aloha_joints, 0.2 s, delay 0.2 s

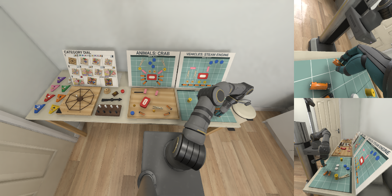R joints 23 72 -56 60 -139 -107 -23, 324 -329 58, -1 1 -100, -66 75 1, 9, tips 13 29 104, 18 50 105, 4 51 105. Torso joints 480. Base. Camera 11 161 700, 56 2 -83, 4 -100 0
[0.397, 1.257, -0.970, 1.049, -2.423, -1.862, -0.398, 0.12, 0.013, 0.029, 0.104, 0.018, 0.050, 0.105, 0.004, 0.051, 0.105, 0.480, 0.000, 0.000, 0.000]

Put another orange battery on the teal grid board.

[0.501, 1.351, -0.948, 0.867, -2.416, -1.870, -0.411, 0.00, 0.014, 0.043, 0.100, 0.017, 0.041, 0.101, 0.004, 0.047, 0.103, 0.480, 0.000, 0.000, 0.000]
